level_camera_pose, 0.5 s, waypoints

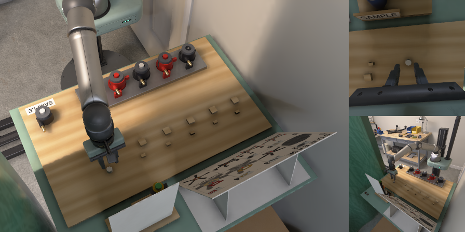R -119 1119 476, 8 99 -15, -87 0 -49, 33. Camera 1988, 6 86 50, 100 -7 0
R470780369508599485413500451033

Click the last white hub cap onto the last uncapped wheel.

R470791368508598485413500451033
